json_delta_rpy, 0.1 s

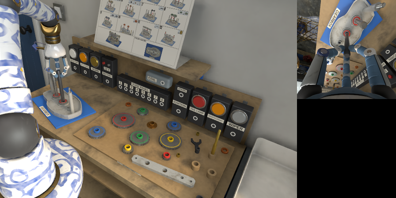R 454 354 185, 0 -1 -100, 99 -12 0, 11, tips 0 -13 146, 13 7 146, -11 6 146. Base. Camera -122 -467 685, 72 43 -55, 54 -84 7

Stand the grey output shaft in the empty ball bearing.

{"arm": {"position": {"x": 0.2, "y": 0.0, "z": -1.0}, "grip": 0.00}}
